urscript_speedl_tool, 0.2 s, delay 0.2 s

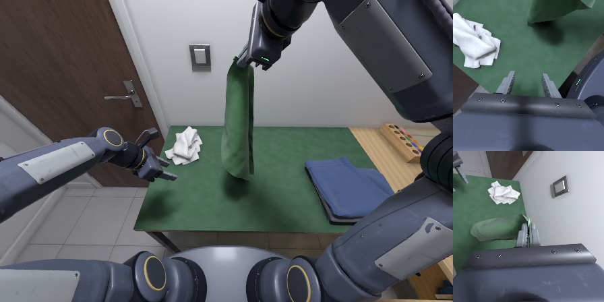R 39 153 420, -34 71 62, 14 -61 78, 4. L -198 477 327, 41 87 28, 56 0 -83, 56. Base. Head 0 49. Camera 1462, 0 75 66, 100 0 0

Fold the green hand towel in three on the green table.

speedl(in_tool([0.000, 0.000, 0.000, 0.00, 0.00, 0.00]), a=5) # right
rq_move(251) # right
speedl(in_tool([0.000, 0.000, 0.000, 0.00, 0.00, 0.00]), a=5) # left
rq_move(125) # left
set_base([0.000, 0.000, 0.00])
set_head([0.00, 0.00])
